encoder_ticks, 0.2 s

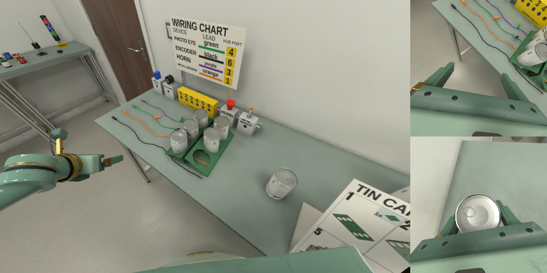R joints 97 96 -127 61 83 -65 -70, 170 -855 976, -20 -55 -81, -94 34 1, 74. L joints 13 69 -28 133 52 -73 -108, 436 311 1020, 67 -7 -74, -10 -100 0, 106. Torso joints 415. Base. Camera 120 -9 1450, 66 -6 -75, -10 -100 0
3157,3146,603,2741,2995,1307,1252,74,2196,2836,1733,3564,2635,1214,820,106,415,0,0,2048

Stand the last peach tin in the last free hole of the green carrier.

3154,3207,777,2807,2973,1149,1246,64,2196,2837,1733,3565,2636,1214,820,106,414,0,0,2048
